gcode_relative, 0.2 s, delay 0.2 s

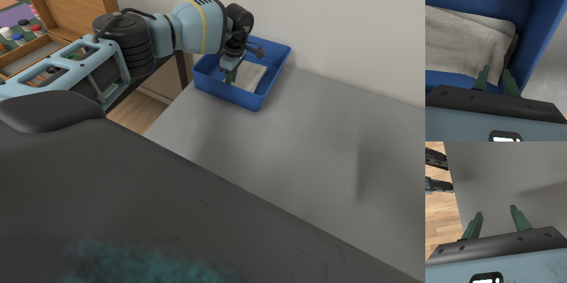R 369 -351 162, 1 42 -91, 100 1 1, 60. L 661 220 62, 1 0 -100, -100 3 -1, 31. Base. Head 29 60. Camera 168 32 504, 44 24 -87, 48 -88 0

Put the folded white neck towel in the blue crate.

T2 G91 G1 X-0.6 Y0.0 Z16.8 A-0.3 B-1.0 C0.0 S30.5
